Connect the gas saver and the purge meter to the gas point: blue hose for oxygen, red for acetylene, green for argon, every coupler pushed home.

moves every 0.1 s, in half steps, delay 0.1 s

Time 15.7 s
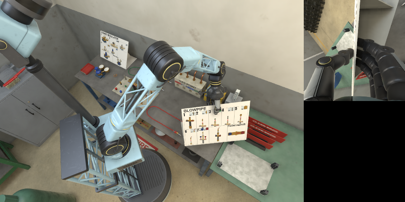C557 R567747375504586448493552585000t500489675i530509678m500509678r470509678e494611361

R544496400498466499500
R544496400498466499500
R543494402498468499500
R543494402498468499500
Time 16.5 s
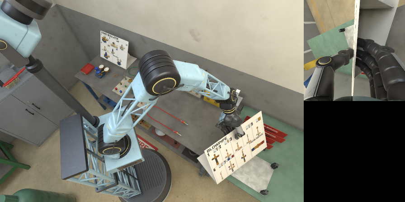C557 R586746332528585455454553571000t500489675i530509678m500509678r470509678e491602340

R544494400499468497500
R543496402499470497500e500496442
R537506415499472497500
R531518430499476497500
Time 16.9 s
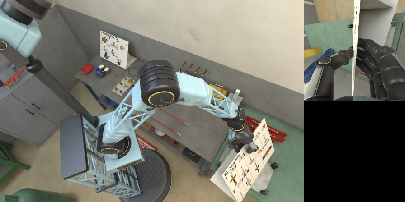C557 R596746309539585464437553557000t500489675i530509678m500509678r470509678e491601325

R524534452499484497500
R517550468499490497500
R509570485501494498500
R503582495
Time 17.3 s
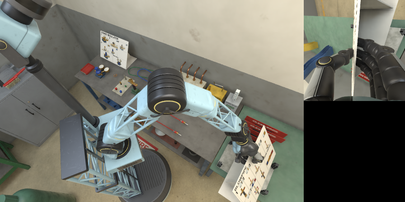C557 R600757301542585468432553551000t500489675i530509678m500509678r470509678e498607324

R502580501
R501570503e543544542
R501554503e533536534
R500538500e523528523
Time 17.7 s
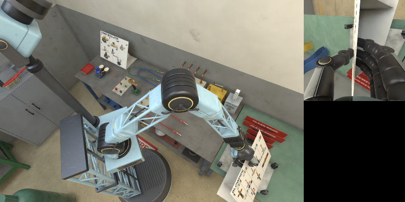C557 R600773301542585468432553551000t500489675i530509678m500509678r470509678e508616331

R501518503e512514514
R499504502498500499500e503506507
Re502504504
hold
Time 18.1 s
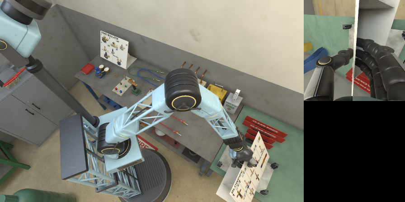C557 R600775301543584468432554550000t500489675i530508678m500508678r470508678e509618332

R500504500t500524487i500486493m500486493r500486493
Rt500508496i500495498m500495498r500495498
Rt500499500i500501500m500501500r500501500
R499504502
Ri500501500m500501500r500501500
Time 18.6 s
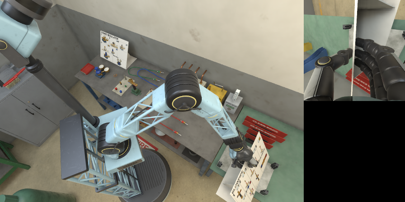C557 R600775301543584468432554550000t500486675i530509678m500509678r470509678e509618332

Rt500501499i500501500m500501500r500501500
Rt500499499i500503500m500503500r500503500
Rt500494500i500508500m500508500r500509500
Rt500489500i500511500m500511500r500511500
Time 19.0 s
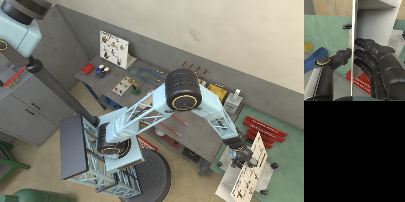C557 R600775301543584468432554550003t500485675i530510678m500510678r470511678e509618332

hold
Rt500495500
Rt500499500
R497496501t500499500i500503500m500503500r500503500
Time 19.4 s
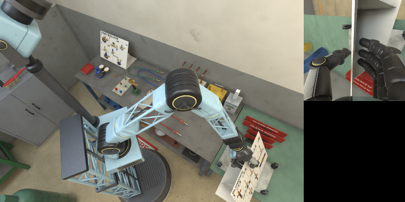C557 R600775301543584468432554550023t500475675i530521678m500521678r470521678e509618332

R488476509t500495500i500506500m500506500r500506500
R478454517t500492500i500509500m500509500r500509500
R467438524t500489500i500511500m500511500r500510500
R464432525t500491500i500509500m500509500r500509500
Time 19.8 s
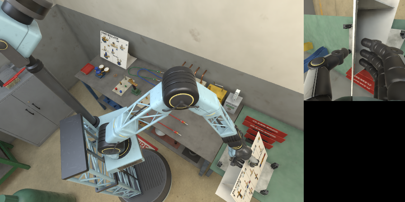C557 R597768304543584468432554550035t500470676i530528678m500528678r470528678e502611333

R474440517504500505500
R487452506508500510500
R497460498510500515500
R502466497511500516500e484488425
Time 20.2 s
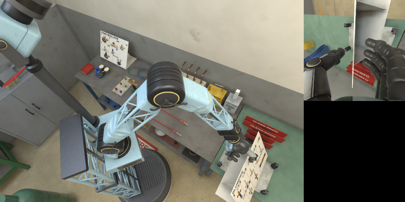C557 R592757307541586470431551552049t500463676i530535678m500535678r470535678e495604327

R508470495513500517500e492498432
R510474495514500520500e497506431
R512476491514500520500e501510428
R510482492512500514500e503510444
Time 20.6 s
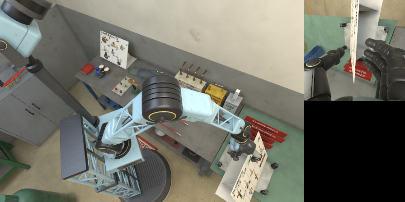C557 R593750306528593478425536556050t500463676i530535678m500535678r470536678e492603309

hold
R500500500503500502500
R500500500502500501500
hold
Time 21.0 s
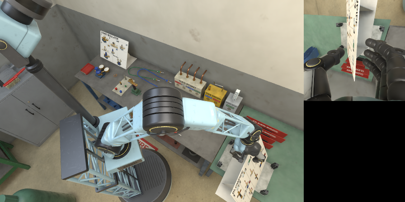C557 R594748306524596482423529557050t500463676i530535678m500535678r470536678e493604305

R501500498
hold
hold
R502498501
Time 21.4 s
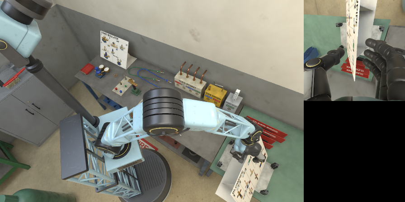C557 R594748305523596483423529557050t500463676i530535678m500535678r470536678e493604305

hold
hold
hold
Ri500501500
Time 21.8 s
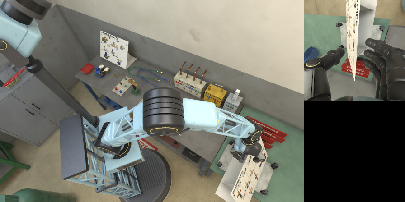C557 R594748306523596483423529557050t500463676i530535678m500535678r470536678e493604305

Rt500493503i500511502m500507502r500511502
Rt500476506i500535503m500524505r500530503
Rt500459504i500561495m500540503r500564493
Rt500457499i500570481m500544498r500565486
Rt500469496i500545483m500532495r500552479
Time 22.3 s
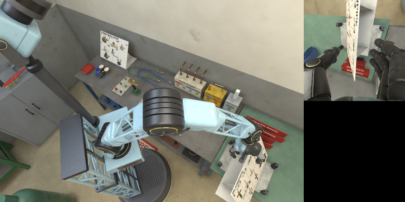C557 R594748306523596483423529557094t500442681i530571681m500559683r470569681e493604305

Rt500483496i500522487m500516496r500524486
Rt500489496i500513490r500513490
Ri500510492r500508493
R498502503t500497498m500500499
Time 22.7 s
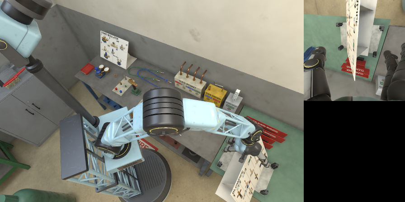C557 R594748306523596483423529557152t500410677i530621660m500590678r470621660e493604305

R491506523502506501500t500503499m500496499
R484510546504514500500t500507500m500492500
R474512571507520500500t500509500m500491500
R463514585513524498500t500510500m500490500
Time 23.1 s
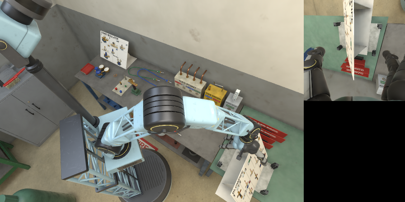C557 R593749310522596483426528562149t500413676i530624657m500585678r470625657e493604308

R455512590518526497500t500509500m500490500
R451510590521526496500t500507500m500490500
R449508588522526495500t500506500m500490500
R447508589521526492500t500506499m500489500
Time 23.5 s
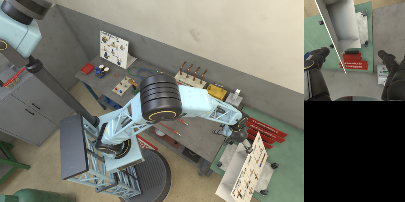C557 R584752329522597490440521577125t500424677i530625657m500572678r470625657e491601316

R448510587522526490500t500507499m500489500
R449510586522528490500t500508499m500489500
R450516584521528492500t500508500m500489500
R450520584520528493500t500508500m500489500e485494549
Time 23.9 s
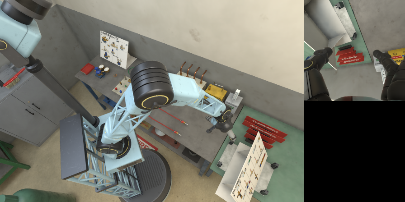C557 R573754349528596500459512591104t500431676i530625657m500558678r470625657e485597325

R454526580518528497500t500509500m500489496e493500547
R458528575516528500500t500509500m500488490e498504555
R460532571513528501500t500510500m500489486e502508562
R459538569511528502500t500509500m500490487e503512569
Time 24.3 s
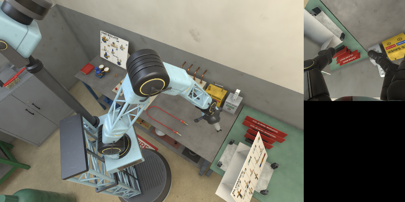C557 R563759366532594507480500598079t500441676i530625657m500543674r470625657e483596338

R458544566510528503500t500509498m500491491e504518575
R455550567509528505500t500510493m500490496e505524578
R450556563507528509500t500511488m500490499e507528581
R445562560504528512500t500511485m500495500e510534581
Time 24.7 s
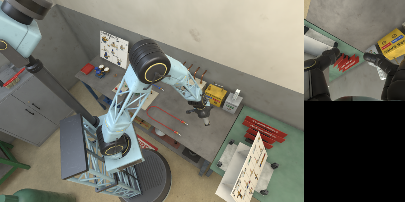C557 R554769381531595507502492600055t500452674i530625657m500530660r470625657e484600353

R443566557503528514500t500510488m500497500e514538574
R442570549501528514500t500509493e520542563
R438570545500526516500t500507498e526546553
R437572539499524518500t500506500m500499500e532548545
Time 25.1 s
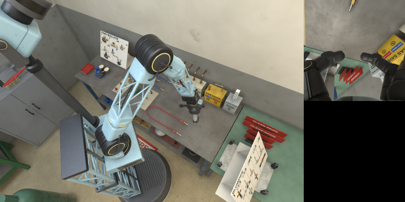C557 R542783393523597503524491597035t500466658i530625657m500524660r470625657e487608370

R436574536500524519500t500505501e536552538
R437576532500526519500t500503500m500498499r500499501e539556533
R438574526500526519500t500505498i500496503m500494497r500496504e539556528
R444568520501524517500t500502500i500500499m500500501r500500501e537554524
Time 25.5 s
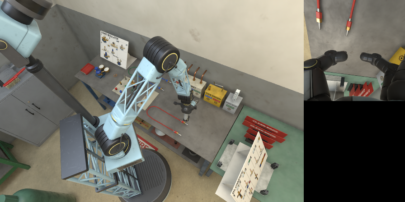C557 R526801402508600499545497589027t500473658i530624657m500523660r470624657e495623381

R450560514502520513500t500502499i500499500m500497499r500499501e532548521
R461550507503516507500t500500501i500503498m500503501r500501499
R471540501502512504500i500501500r500502498
R484522500502508501500i500501500m500503501
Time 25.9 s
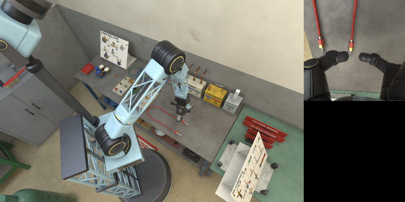C557 R516814405501600499558500582024t500475657i530625657m500522659r470622659e500632387

hold
hold
hold
Ri500501499
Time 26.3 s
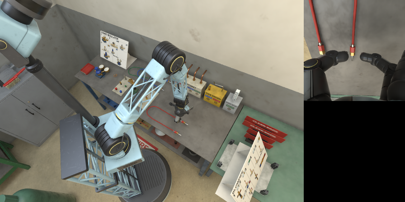C557 R515815405500600500560500580026t500474658i530624658m500523660r470623659e500632387

hold
R498500499
hold
R499500497i500502498
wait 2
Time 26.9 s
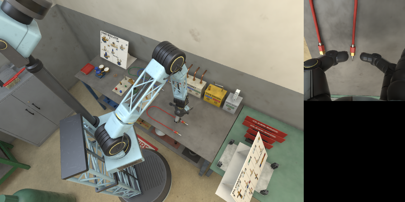C557 R515815405500600500560500580026t500474658i530623658m500523660r470623659e500632387

R500504500
R498526499
R498552499
R498564499
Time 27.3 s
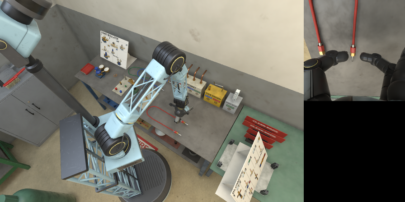C557 R515819404500600500560500580026t500474658i530623659m500523660r470623659e501637390

R498564499500502500500
R498552499
R498538499
R500520500
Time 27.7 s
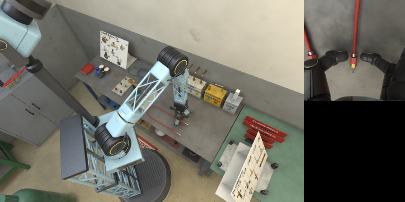C557 R514832404500600500560500580026t500474658i530623659m500523660r470623659e504648396

Ri500502498r500502498
Rt500503501m500498501
Rt500504501m500496501
hold
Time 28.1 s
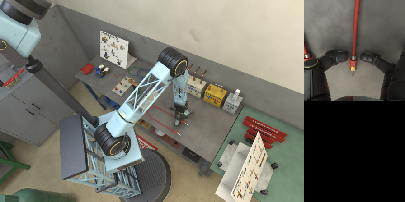C557 R514833404500600500560500580025t500475657i530623659m500523659r470622659e504648396

Rt500503501m500496501
Rt500503501m500496501
Rm500496501
Rt500503501m500496501
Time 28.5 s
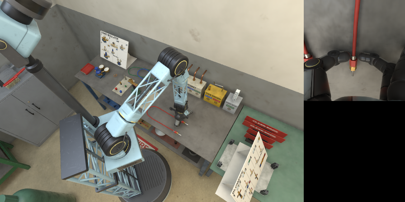C557 R514833404500600500560500580015t500479657i530622659m500517659r470622659e504648396

Rt500503501m500496501
Rt500503501m500496501
Rt500502499i500502498m500495498r500502498
Rt500509494i500499501m500484490r500499501
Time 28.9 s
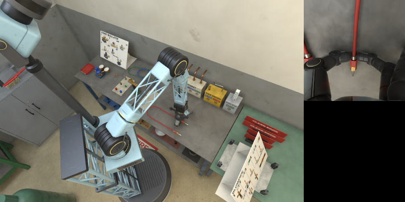C557 R514833404500600500560500580009t500481657i530622659m500514660r470622659e504648396

Rt500516489i500495504m500474481r500495504
Rt500520489i500492507m500470479r500492507
Ri500491507r500491507
hold
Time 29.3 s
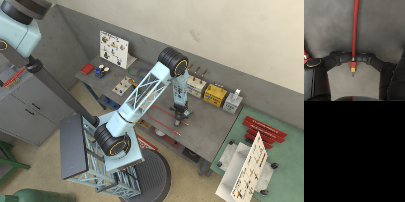C557 R514833404501600501560498580004t500484655i530620661m500511658r470620661e504648397

Rt500519489i500492506m500470479r500492506
Ri500492506r500492506
R497492498t500519488m500469478
R496470500496498502500
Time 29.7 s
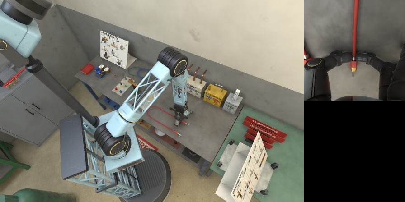C557 R514833404502600502560498580004t500484656i530618663m500511658r470618663e503647396

R491440504495496501500t500520488i500492506r500492506
R484416511494494499500i500492505r500492505
R477404519495494497500
R472400527494492494500i500497502r500498501
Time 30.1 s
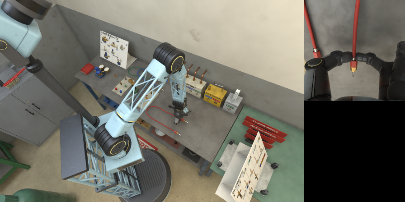C557 R513821405502600499558499581004t500485656i530609670m500511659r470609670e498637395

R473400533493488491500i500496502m500468477r500496502
R476402537495486490500
R483402541493482489500i500498501r500496502
R495404544494478487500t500520487i500497501r500496502
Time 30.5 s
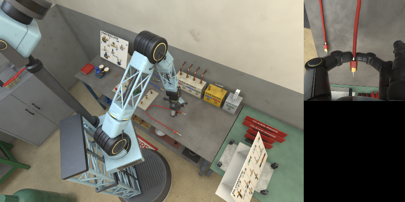C557 R507800412508600497552498586003t500485657i530602673m500511659r470603673e479619395

R508406549494474487500
R522408548494472487500i500497501r500497501
R538412546495470485500i500496502r500497501
R549418543497468486500
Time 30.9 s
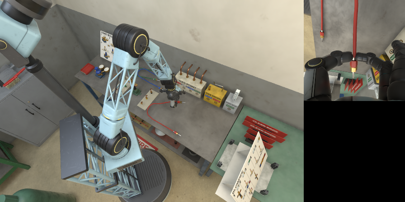C557 R509779422519598495535498594003t500485657i530599674m500511659r470599675e462606391

R557424541497466486500i500496501r500497501
R563432535498464487500
R564438534500464488500
R566444530502464489500
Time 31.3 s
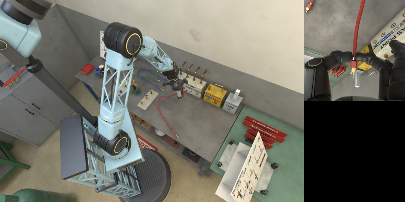C557 R523761432530595500506498600003t500485657i530594676m500511659r470595676e458598382

R566450526501464491500
R568454522502464492500
R566460519504464493500
R565464516503464495500
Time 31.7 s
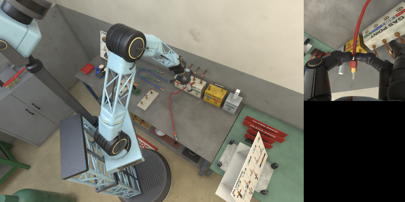C557 R535752437534594508482498598003t500485657i530594676m500511659r470595676e463597375

R564472513503462495500e547504453
R563480508504462498500e547508456
R559486503503464499500e552512456
R557490499503464499500e558516453
